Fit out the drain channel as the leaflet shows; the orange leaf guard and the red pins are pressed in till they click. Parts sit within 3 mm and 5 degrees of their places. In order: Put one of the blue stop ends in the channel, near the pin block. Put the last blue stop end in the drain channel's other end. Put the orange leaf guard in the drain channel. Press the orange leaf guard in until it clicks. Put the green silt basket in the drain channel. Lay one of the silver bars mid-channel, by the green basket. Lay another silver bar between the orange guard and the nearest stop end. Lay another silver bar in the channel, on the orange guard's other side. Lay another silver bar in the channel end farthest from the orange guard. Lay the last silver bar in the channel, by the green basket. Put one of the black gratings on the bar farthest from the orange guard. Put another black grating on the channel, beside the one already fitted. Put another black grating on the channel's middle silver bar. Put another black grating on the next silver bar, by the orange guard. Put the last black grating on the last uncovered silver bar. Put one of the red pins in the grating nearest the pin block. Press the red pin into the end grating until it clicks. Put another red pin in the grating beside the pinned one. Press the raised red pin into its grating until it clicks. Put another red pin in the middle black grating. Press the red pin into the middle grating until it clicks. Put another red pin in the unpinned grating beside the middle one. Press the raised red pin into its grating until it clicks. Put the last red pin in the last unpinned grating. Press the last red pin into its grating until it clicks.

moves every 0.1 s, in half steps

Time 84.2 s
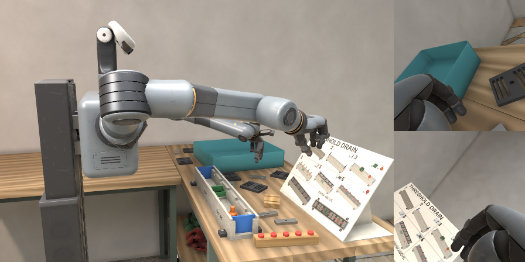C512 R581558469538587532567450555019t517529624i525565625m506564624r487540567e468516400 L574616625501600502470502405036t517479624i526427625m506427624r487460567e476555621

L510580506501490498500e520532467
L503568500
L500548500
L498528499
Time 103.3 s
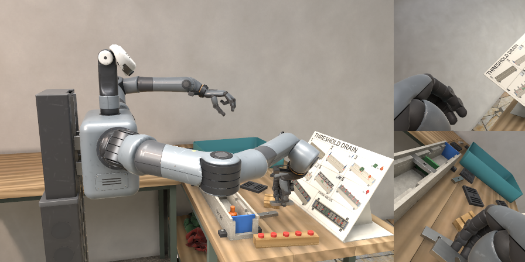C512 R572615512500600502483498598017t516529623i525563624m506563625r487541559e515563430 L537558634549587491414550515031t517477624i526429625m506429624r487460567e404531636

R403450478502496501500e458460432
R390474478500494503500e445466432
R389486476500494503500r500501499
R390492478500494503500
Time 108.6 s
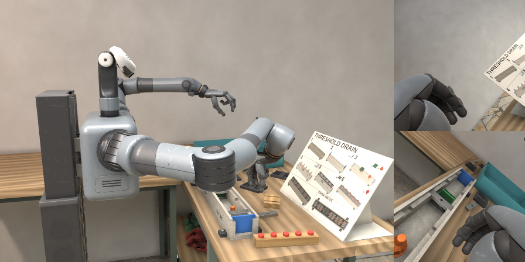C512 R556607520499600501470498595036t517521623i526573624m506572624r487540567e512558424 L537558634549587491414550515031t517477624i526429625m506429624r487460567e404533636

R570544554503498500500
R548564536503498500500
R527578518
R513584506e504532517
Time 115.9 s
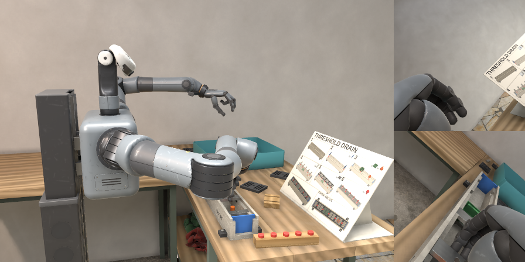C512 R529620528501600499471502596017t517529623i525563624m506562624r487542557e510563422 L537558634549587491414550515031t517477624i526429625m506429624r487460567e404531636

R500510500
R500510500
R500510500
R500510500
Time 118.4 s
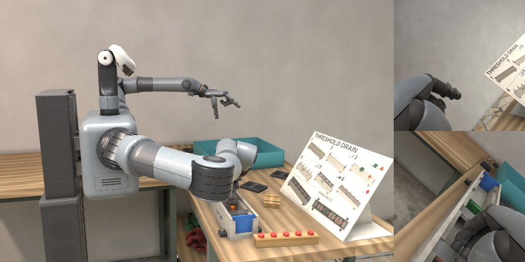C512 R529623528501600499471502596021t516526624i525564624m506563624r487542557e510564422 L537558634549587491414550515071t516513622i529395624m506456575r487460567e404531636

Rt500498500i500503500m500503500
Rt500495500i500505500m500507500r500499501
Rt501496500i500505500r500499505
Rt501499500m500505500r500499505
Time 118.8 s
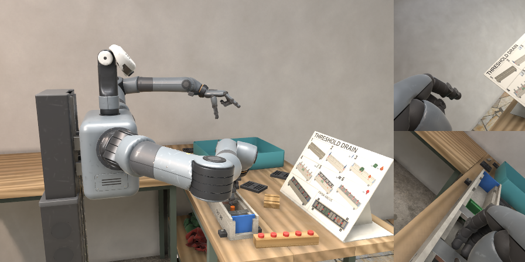C512 R529623528501600499471502596030t516522624i525568624m506569624r487541559e510564422 L537558634549587491414550515071t516513622i529395624m506456575r487460567e404531636

Rm500502500r500499506
R498496499t500501500r500499505 L497500503t501498501i500502501
R498474499i500501500 L491504523502498501500t500492501i499508501
R504446495500502500500r500500502 L481510550503494505500t500489501i499511501
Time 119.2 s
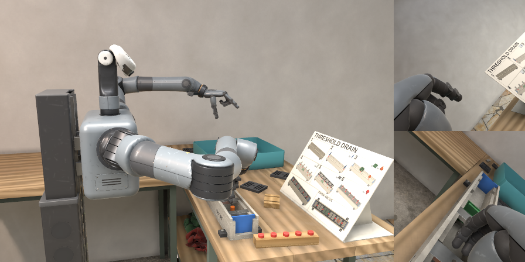C512 R529619527501600499471502596031t517523624i526570624m506570624r487540566e510563422 L535558637548587492414549514062t517507623i528401625m506456575r487460567e404531635

R519422477506512500500 L468518581504492508500t500490501i499511500
R536410455513524498500 L459522604505490510500t500489500i499512500
R553414435517534496500 L451524613507488511500t500487500i499512500
R563424423520540496500 L451524613507488511500t500487500i499512500
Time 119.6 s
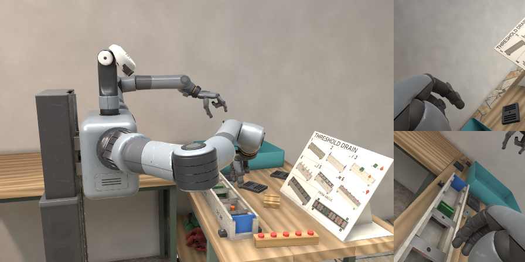C512 R539600517504600508491492599031t517523624i526571624m506570624r487540566e501554413 L525564660542591499410542509040t517493623i527416625m506456575r487460567e401530634

R567428418521544494500 L451524613505488512500t500488500i499512500
R568430416521544494500 L448528613505488512500t500489500i499512500
R568428416521544494500 L442530614507486514500t500491500i500505500
R569428419521544494500 L439530608507486514500t500493500i500505500
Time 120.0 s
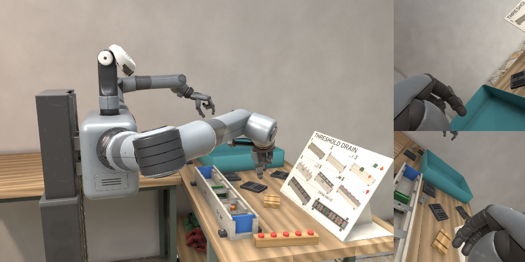C512 R554584499514597521524476594031t517523624i526571624m506570624r487540566e484543403 L513570685533594506406533501022t517480624i526428625m506456575r487460567e402531635

R567430418521544494500 L436530606507486514500t500500499i500505499
R566432420521544494500 L433530603507486514500t500501500i500502500
R567430421521544494500 L427532601505484515500t500501500i500501500
R565432424521544494500 L426532597505484515500t500493499i499506499m500500499r500500499
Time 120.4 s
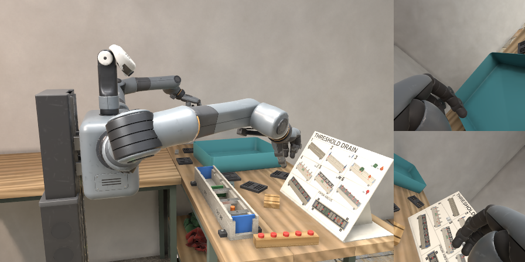C512 R570569482527592530552460576031t517523624i526571624m506570624r487540566e472535401 L497577708522597513403523492020t517480623i526431625m506456575r487460567e404533636

R558440429518540494500 L421532596505484515500t500499500i500499500m500499500r500499500
R548450441515532495500 L418532590505486515500t500497500i500502500m500499500r500500499
R538462456511524496500 L415540585507486516500t500501501i500497501m500500501r500500501
R525476471507516498500 L418546578505484515500i500498500
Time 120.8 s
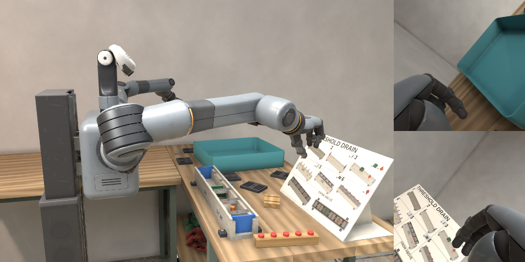C512 R580559470536587532565451558031t517523624i526571624m506570624r487540566e468532401 L478585728509598519402512482017t517477623i525432625m506456575r487460567e408537639

R513488485504508498500 L435558561505488512500i500498500
L455574541504492508500
L475582523502494504500
L488586511
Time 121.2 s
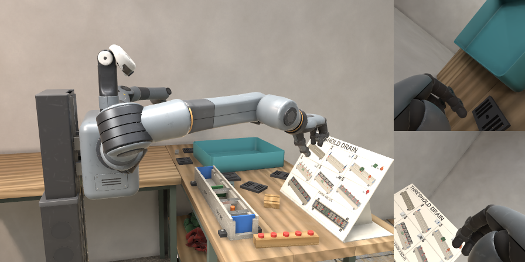C512 R581558469537587533566450556031t517523624i526571624m506570624r487540566e467532401 L469601736503598520403507476018t517477624i526431625m506456575r487460567e411543641

L495590503
L499590502502500501500
L500586500
L500580500
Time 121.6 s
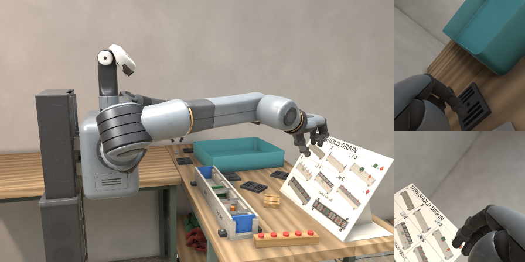C512 R581558469537587533566450556031t517523624i526571624m506570624r487540566e467532401 L468621736502598521403507476018t517477624i526431625m506456575r487460567e414550643

L501566498
L501546498
L500522500
L500504500
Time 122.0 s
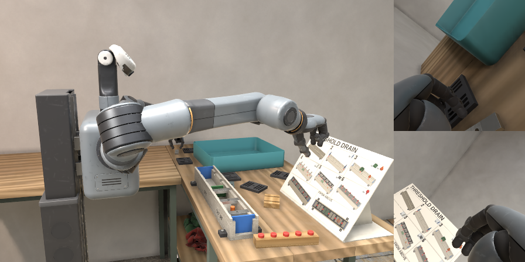C512 R581558469537587533566450556031t517523624i526571624m506570624r487540566e467532401 L468629736502598521403507476018t517477624i526431625m506456575r487460567e416555644

hold
hold
hold
L500504500
L498508499500498500500
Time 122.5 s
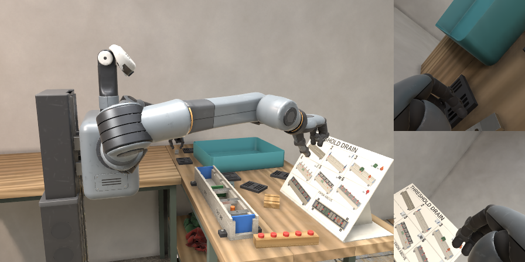C512 R581558469537587533566450556031t517523624i526571624m506570624r487540566e467532401 L468629736502598521403507476018t517477624i526431625m506456575r487460567e416555644

L500510497
L500510497
L498510499
L498510499
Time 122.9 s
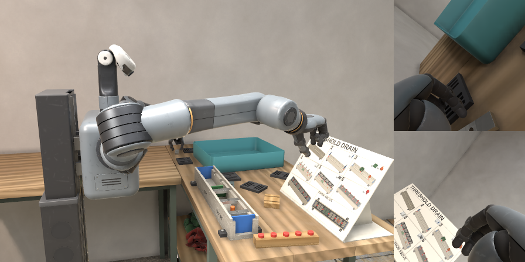C512 R581558469537587533566450556031t517523624i526571624m506570624r487540566e467532401 L468632735502598521403507476018t517477624i526431625m506456575r487460567e416556644

L500510500
L500510500
L500510500
L500510500
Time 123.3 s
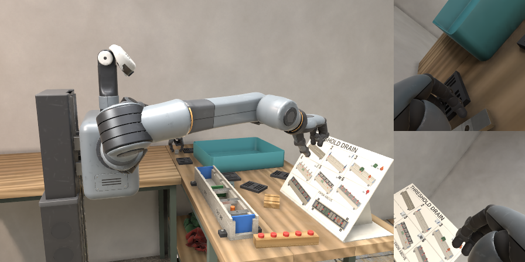C512 R581558469537587533566450556031t517523624i526571624m506570624r487540566e467532401 L468634735502598521403507476018t517477624i526431625m506456575r487460567e417557644

L500510500e494514500
L500510500
L500500500e503498500
Le509492502
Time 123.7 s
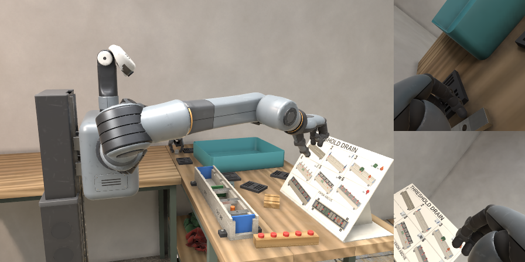C512 R581558469537587533566450556031t517523624i526571624m506570624r487540566e467532401 L468635735501598521403507476017t516477624i526431625m506456575r487460567e416558645

hold
hold
L498500499
hold
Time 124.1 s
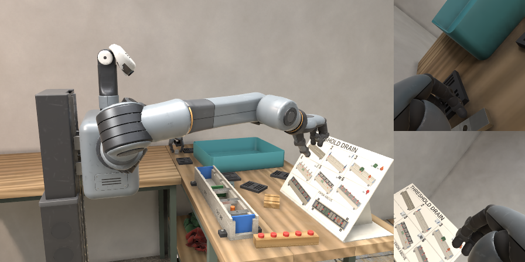C512 R581558469537587533566450556031t517523624i526571624m506570624r487540566e467531401 L468635735502598521403507476017t517477624i526431625m506456575r487460567e417558645

hold
L497502497
L495504496t500494500i500504500
hold
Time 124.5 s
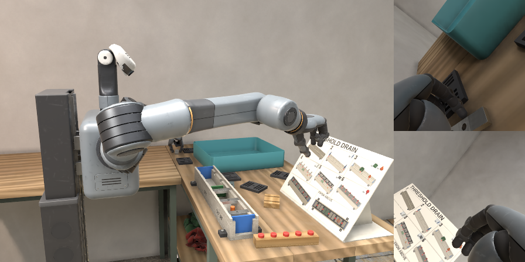C512 R581558469537587533566450556031t517523624i526571624m506570624r487540566e467531401 L467635735501598521403507476015t517475624i525431625m506456575r487460567e416557644

Lt500495500i499504500
Lt500495500i499505500
Lt500495500
Lt501494500i500505500
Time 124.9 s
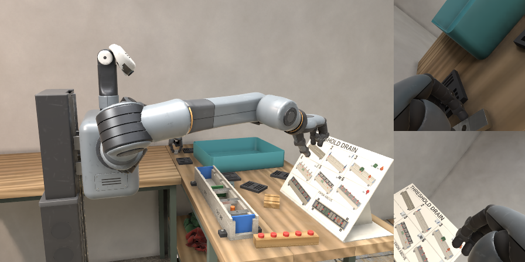C512 R581558469537587533566450556031t517523624i526571624m506570624r487540566e467531401 L467635735501598521403507476009t516471624i525436625m506456575r487460567e416557644

Lt501495499i500504499m500500499r500500499
Lt502491497i500508497m500500497r500500497
Lt502486495i499513495
Lm500500497r500500497
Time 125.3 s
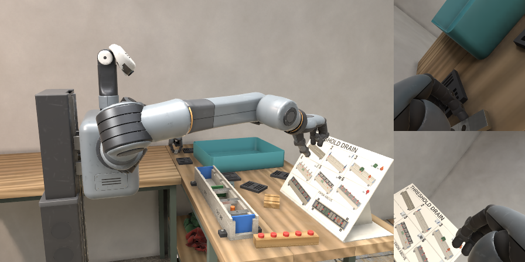C512 R581558469537587533566450556031t517523624i526571624m506570624r487540566e467531401 L467635735501598521403507476007t515470623i525438625m506456573r487460564e416557644

L503494500t503486496m500500497r500500497
L503474500t503488497i499511497m500500497r500500497
L500444500t503492498i499507498m500500497r500500497
L500408497t503494499i500506499m500500497r500500497
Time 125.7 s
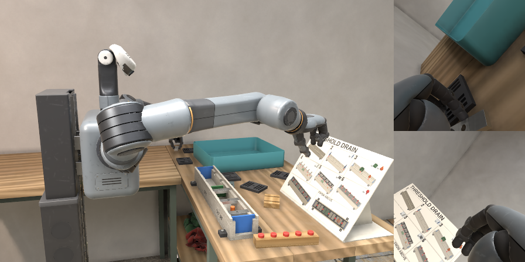C512 R581558469537587533566450556031t517523624i526571624m506570624r487540566e467531401 L468627735501598521403507476007t515470623i525437625m506456569r487459561e415553644

L506388487500504500500m500500497
L520392462499514502500t502493499i499507498m500500497r500499498
L536414433499526502500t501491498i499509497
L548452410500534500500t501490498i499510497m500499498r500499499
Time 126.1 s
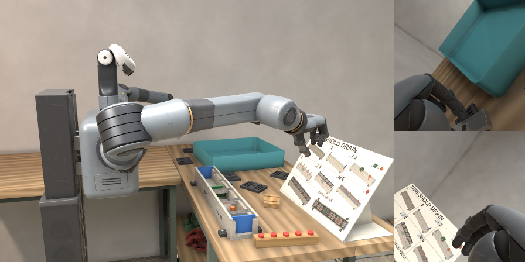C512 R581558469537587533566450556031t517523624i526571624m506570624r487540566e467531401 L474606724504598521401506489007t516470624i525438625m506456565r487459558e408540640

L557482393498540499500t502488497i499511496r500499499
L558496386498542499500t503487497i499512496r500499498
L556500385498542499500t504486496i499513495m500500499
L552500384498542499500
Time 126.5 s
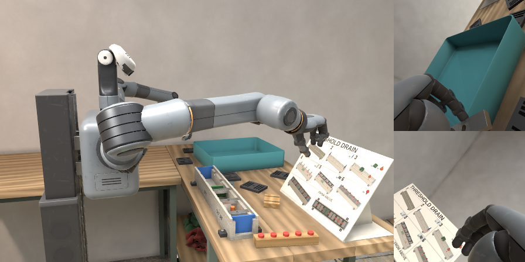C512 R581558469537587533566450556031t517523624i526571624m506570624r487540566e467531401 L486605700510598518402507520007t515470624i525438625m506455564r486458556e404532636

L549500381500540500500
L547500380500538500500
L544500380497538500500
L540500379497536500500
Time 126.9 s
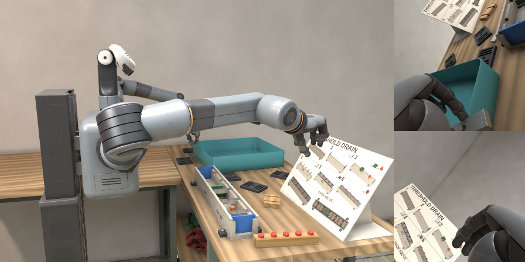C512 R581558469537587533566450556031t517523624i526571624m506570624r487540566e467531401 L497605673515598515412506547007t516469624i525438625m506455564r486458556e402529634

L537500379498536499500
L531498380498534499500
L531498377498532499500
L528500377500532500500
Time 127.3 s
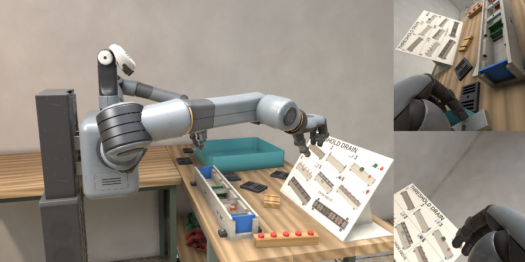C512 R581558469537587533566450556031t517523624i526571624m506570624r487540566e467531401 L504605646518598510427507568007t516469624i525438625m506455564r486458556e402529634

L526500377500532500500t503490497i499509497
L524500376498530499500t503494499i500506499
L523500378497530500500i499506498m500500501r500500501
L523498378499530502500t502494499
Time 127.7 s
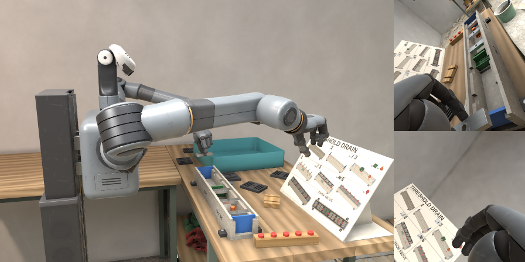C512 R581558469537587533566450556031t517523624i526571624m506570624r487540566e467531401 L510605618520598505445507583008t517470624i525437625m506455564r486458557e405532636

L522506385500528500500m500500502r500500502
L518522405498522499500
L513534432498516499500t501493498
L506538465
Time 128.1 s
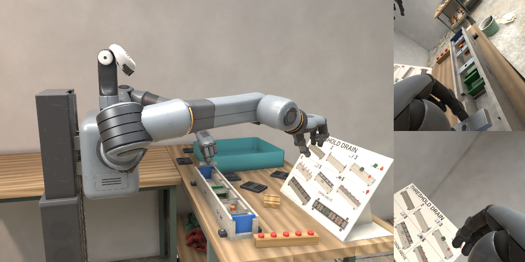C512 R581558469537587533566450556031t517523624i526571624m506570624r487540566e467531401 L514611600520598502458507591008t517470624i525437625m506455566r487457558e413542641

L502532488498502499500
L498518499
hold
hold
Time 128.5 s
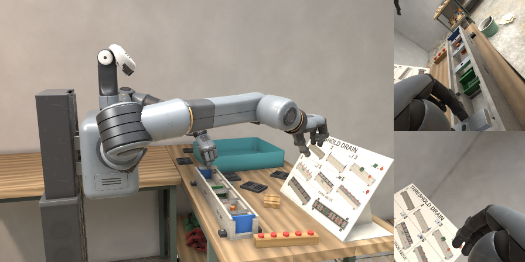C512 R581558469537587533566450556031t517523624i526571624m506570624r487540566e467531401 L514614599521598502458507591008t516470624i525437625m506455566r487457558e414544642

hold
L500500500
L500506503496496499500
L499510504491492498500
L497510503
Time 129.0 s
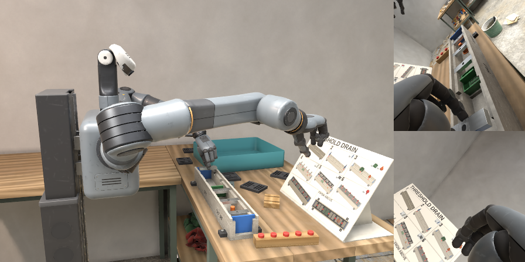C512 R581558469537587533566450556031t517523624i526571624m506570624r487540566e467531401 L514615600522598499456510589008t516470624i525437625m506455566r487457558e413544642

L500510500
L501510498
L500510500
L500510500
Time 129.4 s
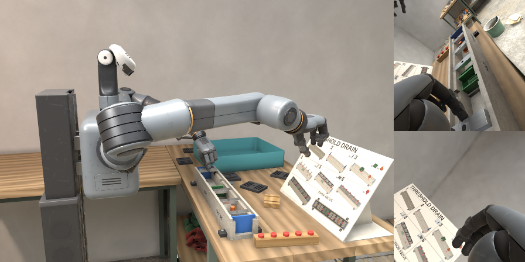C512 R581558469537587533566450556031t517523624i526571624m506570624r487540566e467531401 L514618600522598499455511589008t516470624i525437625m506455566r487457558e414545642

L500512500
L499512502
L500510500
L500510500
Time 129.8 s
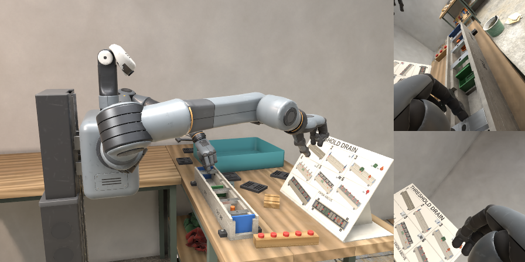C512 R581558469537587533566450556031t517523624i526571624m506570624r487540566e467531401 L514620600522598499455511589008t516470624i525437625m506455566r487457558e414546643

L500510500
L500510500
L500510500
L500510500
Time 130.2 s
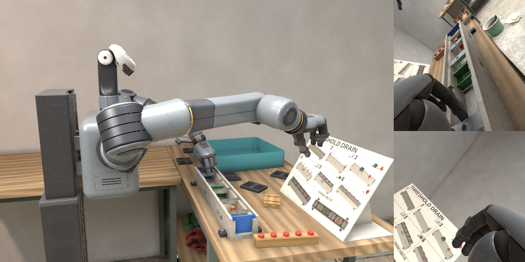C512 R581558469537587533566450556031t517523624i526571624m506570624r487540566e467531401 L514623600522598499455511589008t516470624i525437625m506455566r487457558e415547643

L500510500
L500500500i499507498
L500498500t501492498i499508498m500500499r500500499
hold
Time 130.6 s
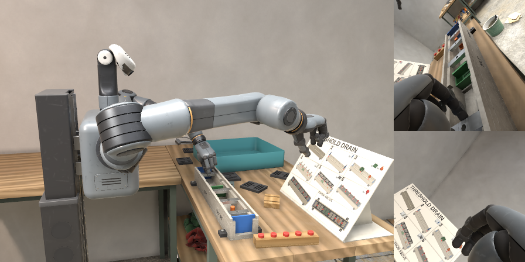C512 R581558469537587533566450556031t517523624i526571624m506570624r487540566e467531401 L514623600522598499455511589008t516470623i525437625m506455566r487457558e415547643

Lm500500498
Lr500500499
hold
Li499507498
Lt501497499i500503499
Lt500501500i500499500r500500501
Lt500501500i500499500
Lt500501500i500498500
Lt500502500i500498500
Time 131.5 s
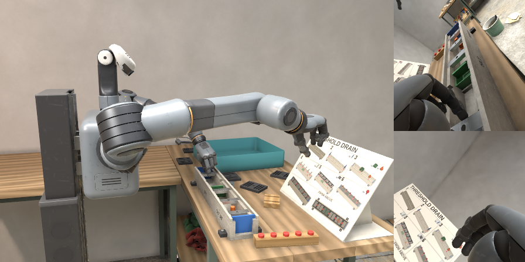C512 R581558469537587533566450556031t517523624i526571624m506570624r487540566e467531401 L514623600522598499455511589010t515472623i525435625m506455564r486457558e415547643

Lt500504500i500496500
Lt501505500i501496500m500501505r500501504
Lm500500506r500501505
Li500498500m500500506r500501505
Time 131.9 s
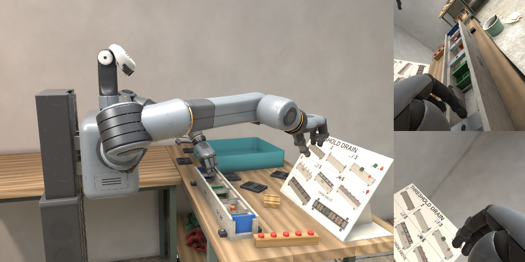C512 R581558469537587533566450556031t517523624i526571624m506570624r487540566e467531401 L514623600522598499455511589017t516477624i526431625m506456569r487459562e415547643

Lm500500506r500501505
L500484500m500501505
L500462500500498500500r500501503
L511448499496484505500
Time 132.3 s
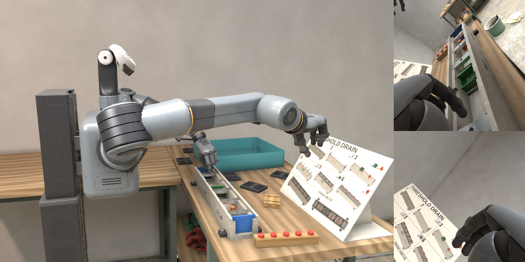C512 R581558469537587533566450556031t517523624i526571624m506570624r487540566e467531401 L514617600521598499453511588017t516477623i526430625m506457574r487460566e414545643

L527448499491464511500m500500501
L540464502486450514500
L547484503484442515500
L549498505484440515500
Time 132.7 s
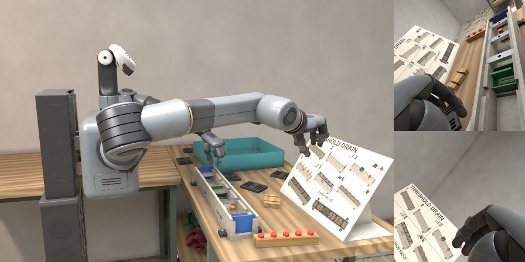C512 R581558469537587533566450556031t517523624i526571624m506570624r487540566e467531401 L523611600511599495422512562017t516477623i526430625m506457575r487460567e416546643

L547506503484438515500
L546512502484438515500
L547516503486440514500
L546528505486442514500
